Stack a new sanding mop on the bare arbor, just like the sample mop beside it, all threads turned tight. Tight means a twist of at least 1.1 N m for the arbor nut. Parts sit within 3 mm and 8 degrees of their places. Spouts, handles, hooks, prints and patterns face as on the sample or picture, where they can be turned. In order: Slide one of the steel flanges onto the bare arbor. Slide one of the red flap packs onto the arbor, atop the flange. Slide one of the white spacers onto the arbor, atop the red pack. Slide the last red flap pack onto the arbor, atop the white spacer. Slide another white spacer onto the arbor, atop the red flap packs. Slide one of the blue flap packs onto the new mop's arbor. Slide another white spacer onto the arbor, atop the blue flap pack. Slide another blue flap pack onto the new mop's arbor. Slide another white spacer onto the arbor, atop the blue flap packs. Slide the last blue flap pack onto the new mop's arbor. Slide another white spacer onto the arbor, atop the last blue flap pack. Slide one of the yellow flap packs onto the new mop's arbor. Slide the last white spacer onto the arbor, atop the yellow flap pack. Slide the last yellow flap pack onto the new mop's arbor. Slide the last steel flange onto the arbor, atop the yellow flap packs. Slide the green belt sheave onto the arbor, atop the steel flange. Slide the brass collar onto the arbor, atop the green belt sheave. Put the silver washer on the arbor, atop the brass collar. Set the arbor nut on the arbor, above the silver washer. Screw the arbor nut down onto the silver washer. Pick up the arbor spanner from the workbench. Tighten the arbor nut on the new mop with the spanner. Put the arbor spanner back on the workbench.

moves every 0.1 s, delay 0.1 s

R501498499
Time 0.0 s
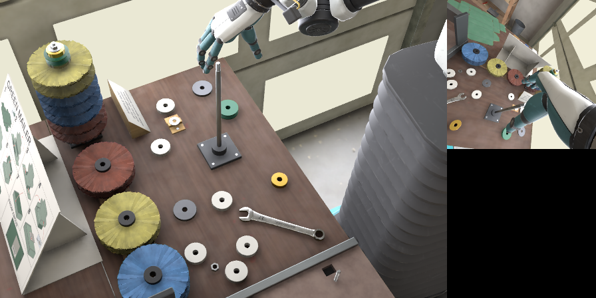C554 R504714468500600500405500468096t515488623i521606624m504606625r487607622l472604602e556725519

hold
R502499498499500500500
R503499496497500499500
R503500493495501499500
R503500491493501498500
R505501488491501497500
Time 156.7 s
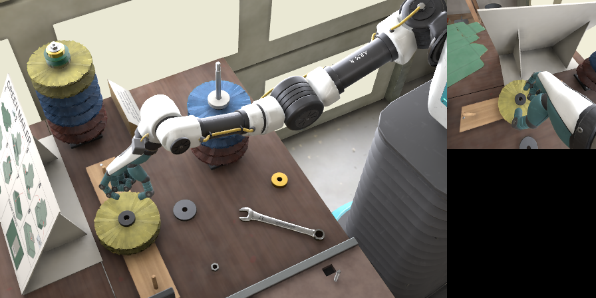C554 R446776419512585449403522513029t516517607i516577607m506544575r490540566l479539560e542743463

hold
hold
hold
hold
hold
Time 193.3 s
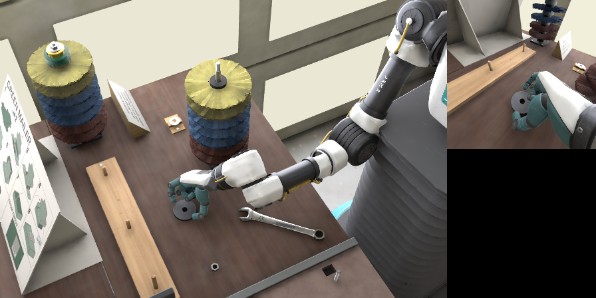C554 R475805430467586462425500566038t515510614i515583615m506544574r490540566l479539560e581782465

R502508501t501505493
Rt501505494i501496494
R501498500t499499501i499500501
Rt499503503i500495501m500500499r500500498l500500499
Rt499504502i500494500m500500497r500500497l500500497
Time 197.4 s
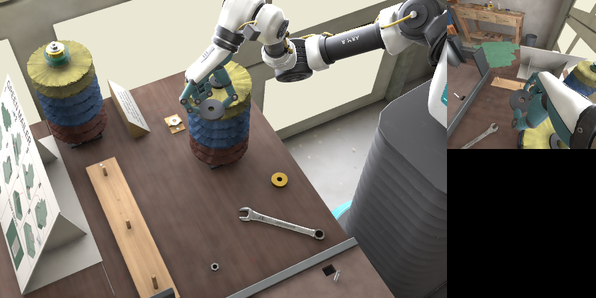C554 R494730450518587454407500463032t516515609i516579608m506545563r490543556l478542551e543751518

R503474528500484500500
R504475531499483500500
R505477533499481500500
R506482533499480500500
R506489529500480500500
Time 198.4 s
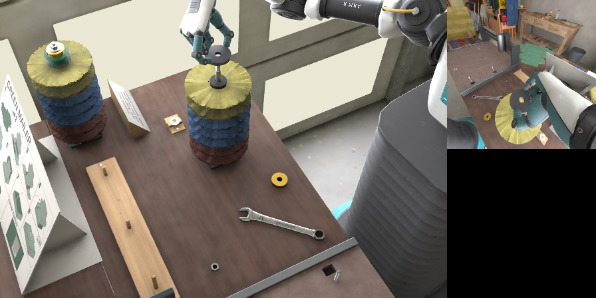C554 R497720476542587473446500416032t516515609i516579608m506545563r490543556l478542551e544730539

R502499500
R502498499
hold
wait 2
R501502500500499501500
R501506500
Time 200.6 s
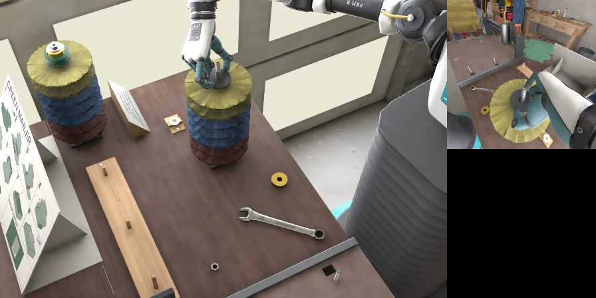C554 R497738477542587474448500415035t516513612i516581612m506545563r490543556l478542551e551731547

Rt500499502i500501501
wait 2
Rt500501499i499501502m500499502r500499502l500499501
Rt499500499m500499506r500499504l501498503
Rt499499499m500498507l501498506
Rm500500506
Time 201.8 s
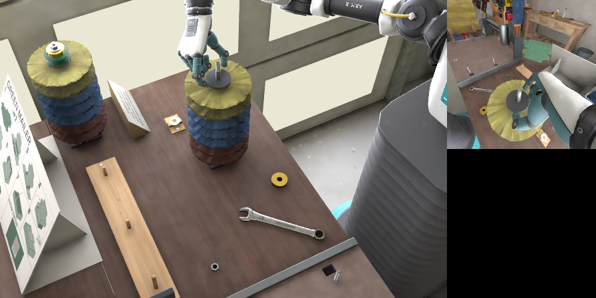C554 R494734479542587474448500415038t515510614i515584616m506543574r490539564l478539558e547733542

R490484507l501500501
R496491503r500500502
Rr500501501
hold
hold
hold
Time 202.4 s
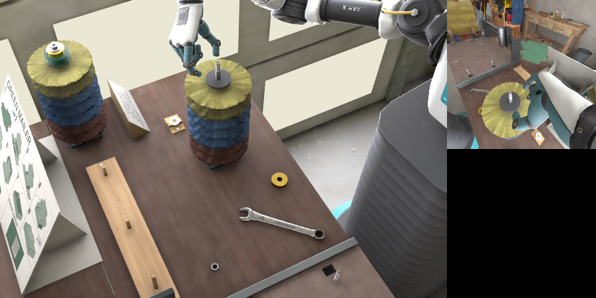C554 R491730481542587474448500415039t515510615i515585616m506543574r491540566l479539559e544733538

Rt500497503i500503503
Rt501491507i499510507
Rt500485509i500517508
Rt496482506i500517505
Rt500487502i501510501
Rt502493500i501504500
Rt502497500
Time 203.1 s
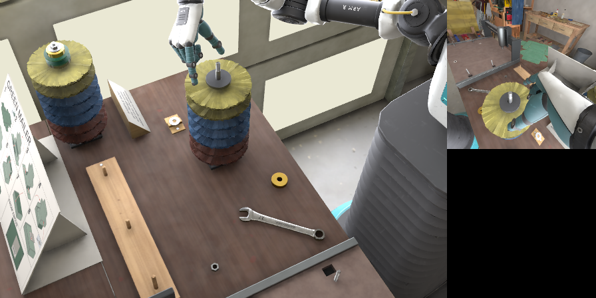C554 R491730481542587474448500415069t514490623i515605624m506543574r491540566l479539559e544733538

hold
hold
hold
R495499513500501500500t500510502i500495502
R489500527500502501500t500517502i500489502
R483503540499503501500i500487501
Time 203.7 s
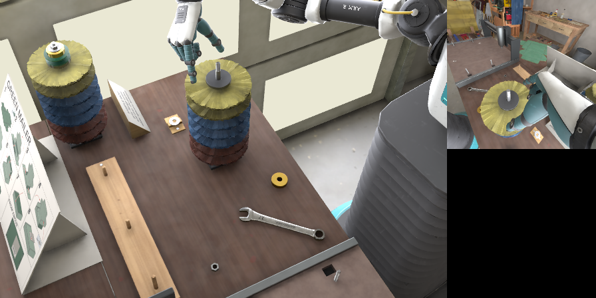C554 R488731486542587473447500415061t515496625i515601625m506543574r491540566l479539559e545731539

R482508545499503501500t500511500i500488500
R486519545499502501500t500502499i500491499
R493530539500499501500t500503499i500495500
R501541530500496500500t500504500i500496501
R507547520501494499500t499502500i499499500
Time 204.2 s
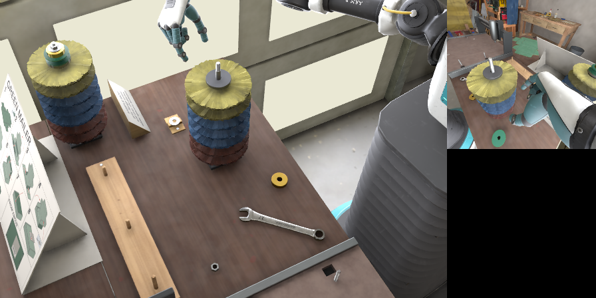C554 R482743507541587472447498416043t516507624i515586625m506543574r491540566l479539559e549728546

R512550514501493498500i500499500
R515550511501492498500
R517550510500493499500t500499500
R520550509499494499500
R522549509499496499500
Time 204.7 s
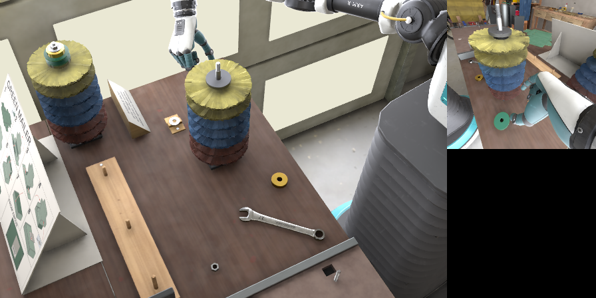C554 R489771513547585477457499410042t515508624i515585625m506543574r491540566l479539559e554733550

R524548508499497500500
R525546504500497501500
R525544500
R520537495501498502500
R513528492501498503500
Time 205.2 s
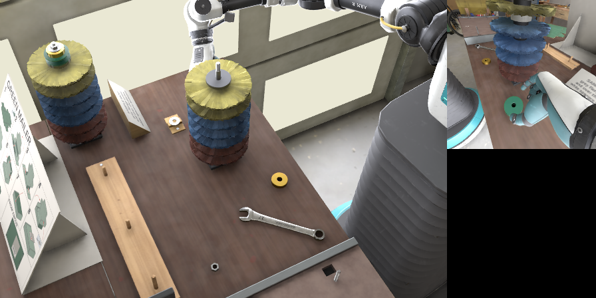C554 R499793515548585479461499408042t515508624i515585625m506543574r491540566l479539559e560735555

R506515494
R503504497
hold
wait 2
R502504500500501501500
R503510499
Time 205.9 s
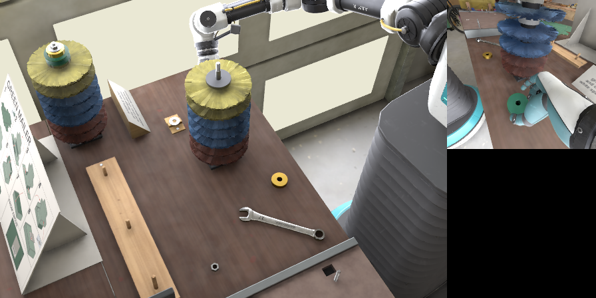C554 R501799513546587480463498407042t515508624i515585625m506543574r491540566l479539559e562738556

R503514499
R501512499
R501507499
hold
R502498500
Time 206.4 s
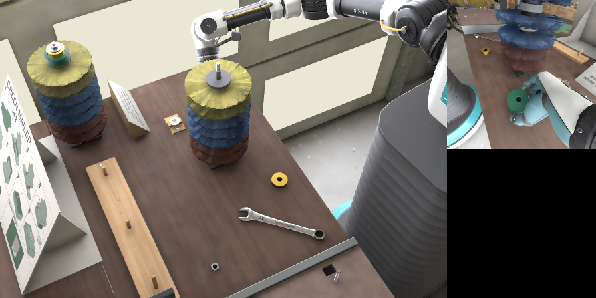C554 R502806513545587480462498408042t515508624i515585625m506543574r491540566l479539559e563742554

Rt500505500i500495500
hold
Ri500495500
Rt500504500i500495500
Rt500502500i500497500
Rt501510499i501489499m500500498r500500498l500500499
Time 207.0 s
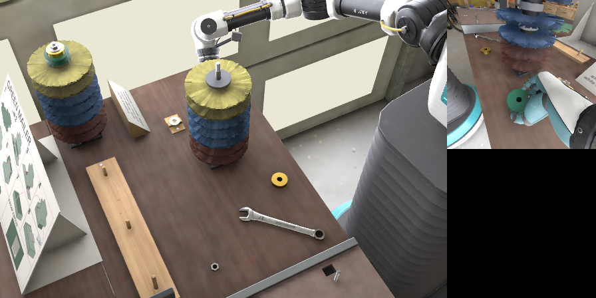C554 R502805513545587480462498408035t515512624i515581626m506543574r491540566l479539559e563742554

Rt501519497i501482497m500500497r500500497l500500497
Rt502522497i502479496m500500497
Rt501523496i502477495m500500497r500500497
Ri502477496m500500497r499500497l501501498
Rm500500497l501501498
Rm500500497r500500497l501501498
Rm500500497l500500498
Rm500500497r500501497l500500498
R501495500
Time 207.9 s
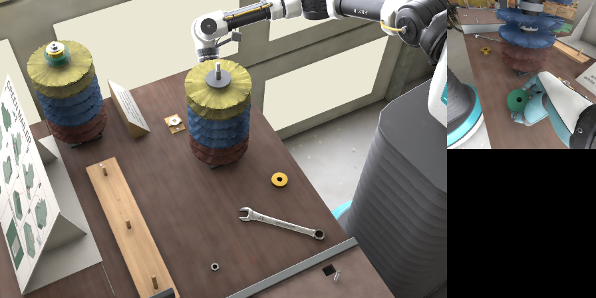C554 R502805513545587480462498408033t515513624i515579625m506544567r490540559l479540554e563742554

R501490500m500500497l500501498
R501482501
R499473503500499500500m500501498r500501499
R493463506500498500500
R487454507500498500500
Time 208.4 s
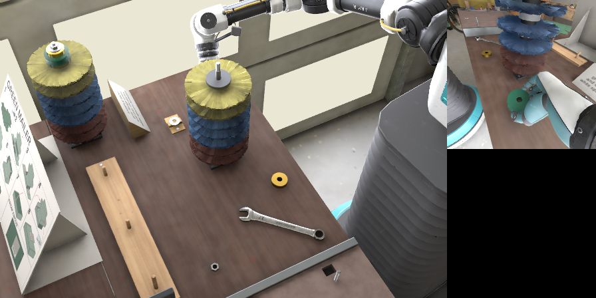C554 R501798514545587480463498407033t515513624i514579625m506544563r490542557l478541552e561735556

R483449505500498500500m500501500r499501499l500501499
R483448501
R485447497
R488446496500501500500
R490445495500502500500
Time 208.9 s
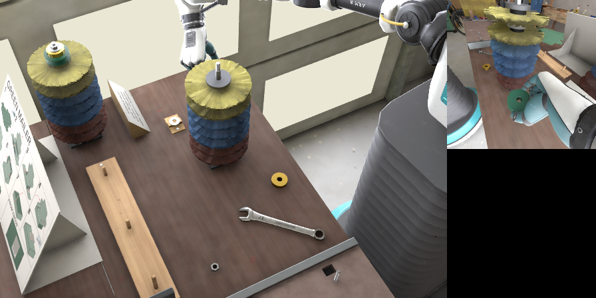C554 R492772516546587481465498406034t515513624i514579625m506545563r490542556l478542551e555731552

R492445494500503500500
R494446492500504500500
R496445491500506500500
R500445488500507500500
R504447484500507500500
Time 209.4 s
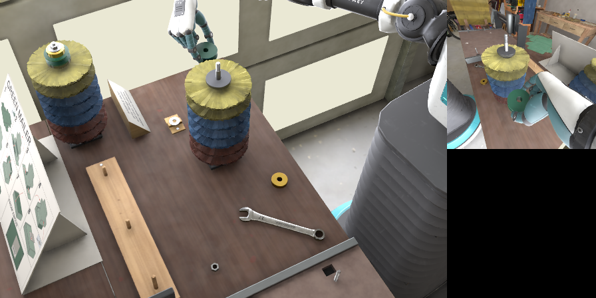C554 R487747512544587478459498409034t515513624i514579625m506545563r490542556l478542551e551727549

R507450477499506500500
R509455470499505500500
R511459464500504500500
R513464459500504500500
R514470456500504500500
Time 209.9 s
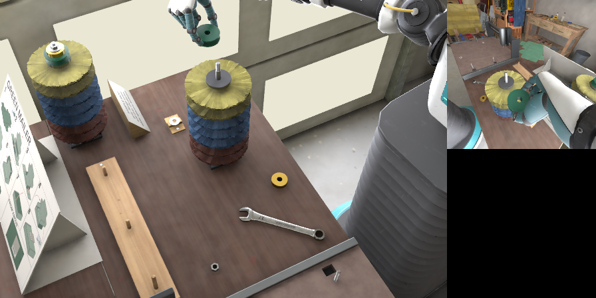C554 R491721498542587474449498414034t515513624i514579625m506545563r490542556l478542551e546724544

R515478454
R513490459499501500500
R509506471
R505512485
R503508495
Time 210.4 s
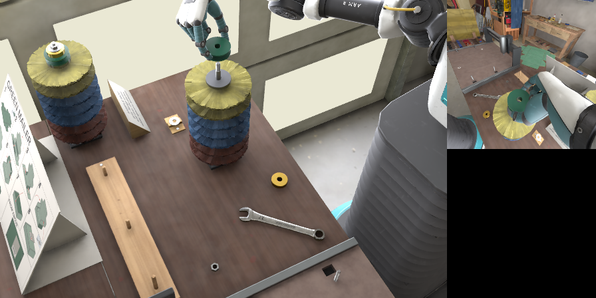C554 R496717478541587472447498415034t515513624i514579625m506545563r490542556l478542551e543729538

hold
hold
hold
R501501499
R500504499500500499500
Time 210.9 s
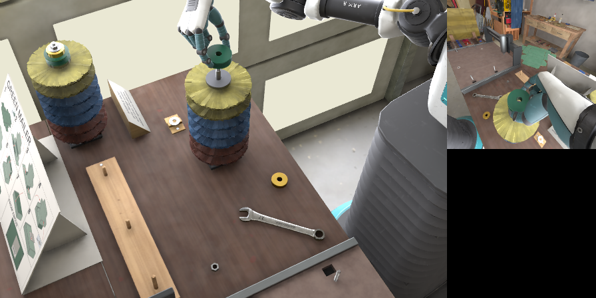C554 R496719478541587472447498415034t515513624i514579625m506545563r490542556l478542551e544729539

R501507499
R501509499
R501511500
R502514500
R502516499
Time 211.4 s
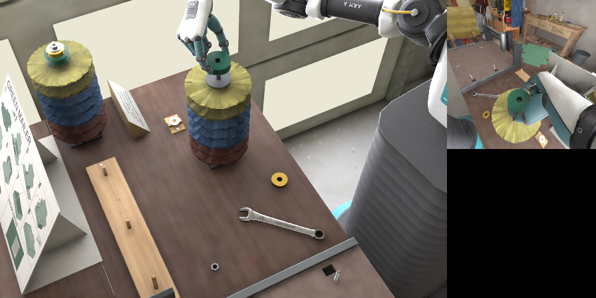C554 R496725477542586472447498415034t515513624i514579625m506545563r490542556l478542551e546730542

R502516500t500522496r500501500
R501513500
R501511500t500517498i502482498
R502506499t501506500i501494500r500499500
Rt501499500i500501500
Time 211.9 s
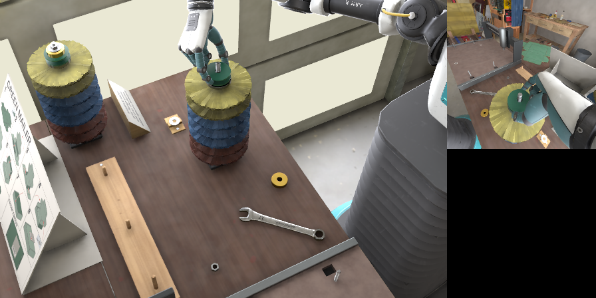C554 R496733477542586472447498415034t513513624i514579626m506545563r490543556l478542551e549731545

Rt501497500i500503500
R501498500t501495500i500505500
Rt501494500i500506500m500499505r500499504l500498503
Rt501496500m500498507l500499503
Ri500502500m500498507r500499507l501498506
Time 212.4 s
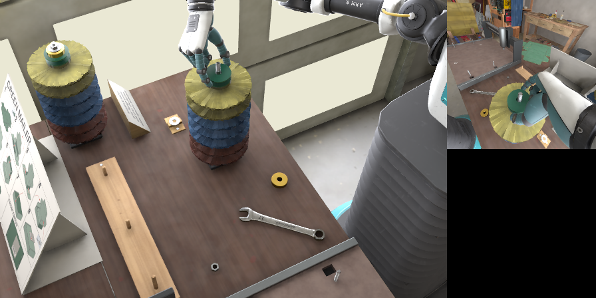C554 R496733477542586472447498415044t515507624i514586626m506544567r490541559l478541553e549731546

Rm500500506r500499505l501499503
Rt500501500m500500505r500499504
Rt500501500r500500502l500500502
Rr500500502
Rr500500502
Rl500500502
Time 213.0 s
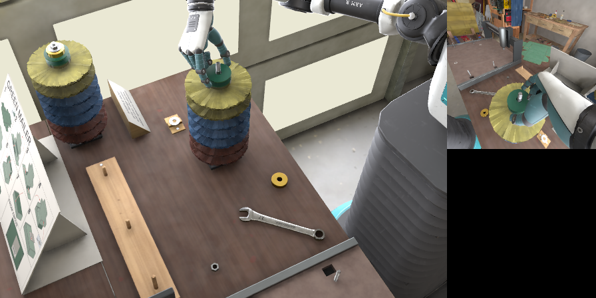C554 R496733477542586472447498415043t515507624i515587626m506543574r490540565l478540558e549731546

R497494502
R489487508
R486479509501500502500t500505500i501491500l501499501
R491474507503501505500
R507476496505501507500i500497500
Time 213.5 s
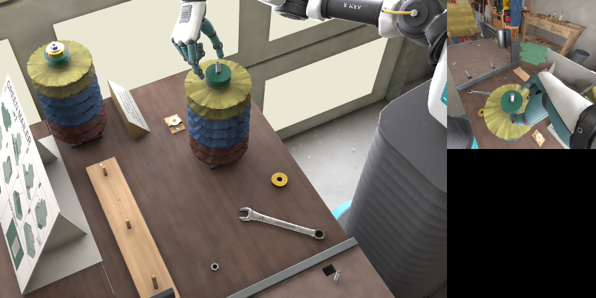C554 R491726481539588473446498416037t515510624i515580626m506543574r490540566l479539560e544731539

R529484480507499507500t500504500i500497500
R542497467507498507500
R542510460506497506500t500504500
R537520457505497506500i500496499
R533527457503497506500t501509499i501491498m500500498r500500498l500501498
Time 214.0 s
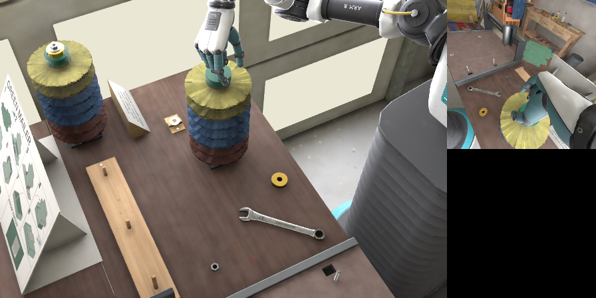C554 R507727465528595484449501414030t515515624i515577626m506543574r490540566l479539560e545736537

R530532460502497506500t500501500i500501500m500500501r500501500l500500499
R528536463501496507500m500500501r500500501
R525540467501497507500m500500501r500500501l500500501
R524544471501497507500
R522548477501497507500
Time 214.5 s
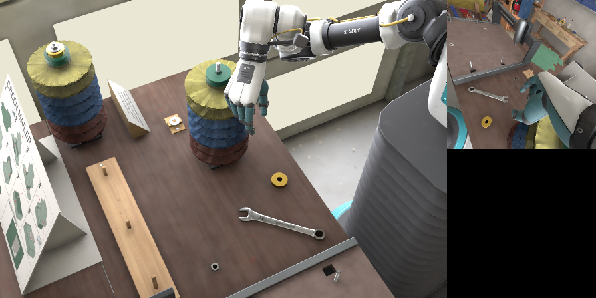C554 R520748447518598488454497411029t515516624i515578626m506543574r490540566l479539559e551760521

R519550482502498507500
R516552489503499507500
R516553496504499507500
R516554504506499506500
R517554511507499504500
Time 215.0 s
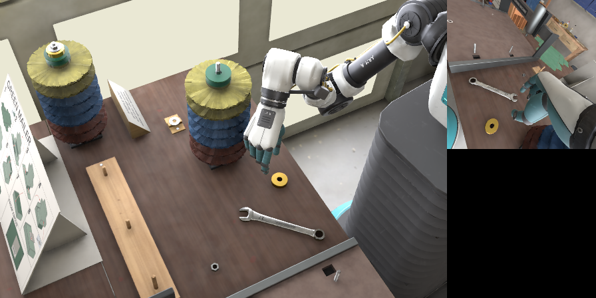C554 R528773443508599492457496410029t515516624i515578626m506543574r490540566l479539560e571782505

R517550517507498504500
R516547522504496504500
R513538520501495504500
R510528515499496503500
R506517507498498503500
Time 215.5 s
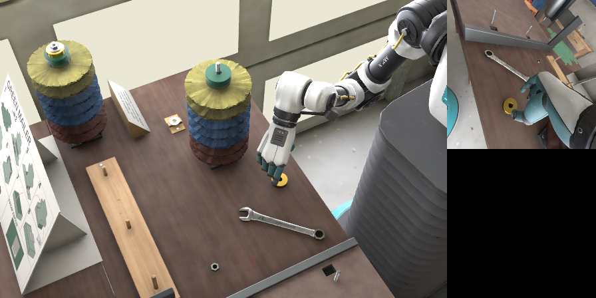C554 R535798453501600499462500407029t515516624i515578626m506543574r490540566l479539560e597788519

hold
hold
hold
hold
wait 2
R501499499
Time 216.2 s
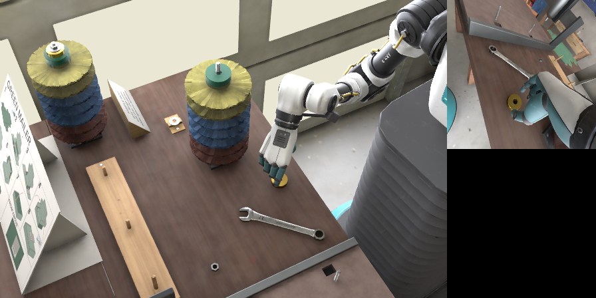C554 R536800454499600498463498407029t515516624i515578626m506543574r490540566l479539560e599787522

R501500499
hold
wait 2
R501504499
R501509499500499500500
R501512499
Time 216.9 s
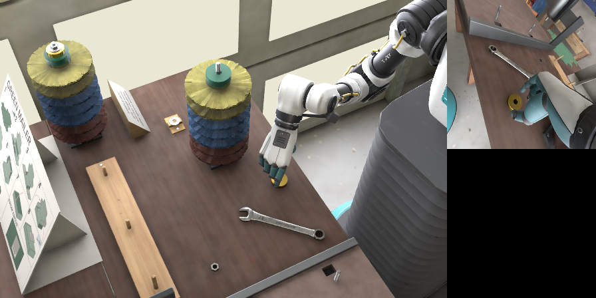C554 R536801453499600498463498407029t515516624i515578626m506543574r490540566l479539560e599788521

R500510499
R501506499
hold
hold
Rt500506500i500495500
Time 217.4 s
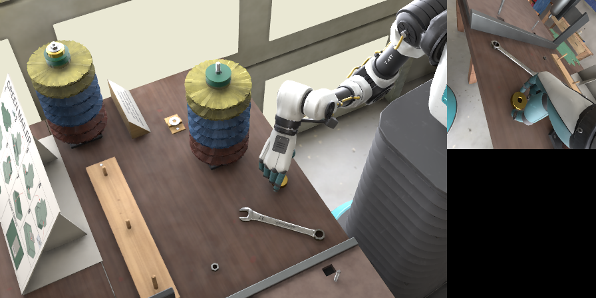C554 R536806453499600498464498407029t515516624i515578626m506543574r490540566l479539560e602788521

hold
Ri500495500
Rt500504500i500495500
Rt501500500i500499500
Rt501508498i501491498m500500499r500500499l500500499
R500499500t501516496i502484496m500500497r500500497l500500497
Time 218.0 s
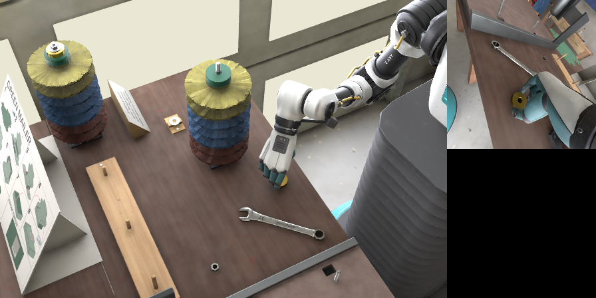C554 R536806453499600498464498407022t515521624i515572626m506543574r490540566l479539559e602788521

Rt501522494i502479494l501500497
Rt501521495m500500497r500500497
Ri502479494m500500497r500500497l501501498
Rm500500497l501501498
Rm500500497r500500497l500500498
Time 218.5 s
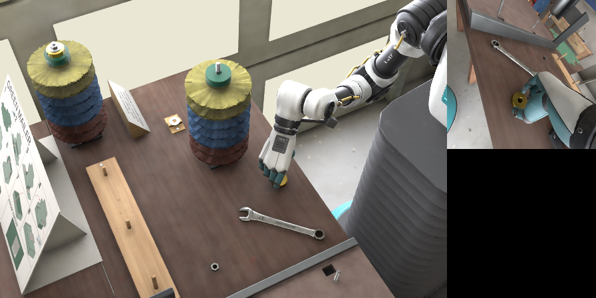C554 R536806454499600498464498407020t515523624i514571625m507543569r490540562l479540555e602788521

Rm500500497r500500497l500500498
hold
R501495499t501521495m500500497r500501497l500501498
R501490499
R499482497
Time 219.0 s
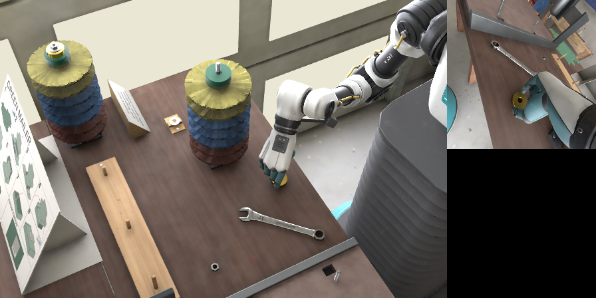C554 R536805454500600498464498407020t515523624i514571625m507543565r490540558l479541553e601788521

R496474493501500500500i504479494m500501498r500501499l500501498
R492466486
R489459478
R487453478500499501500m500501499r499501499
R486449484499497501500
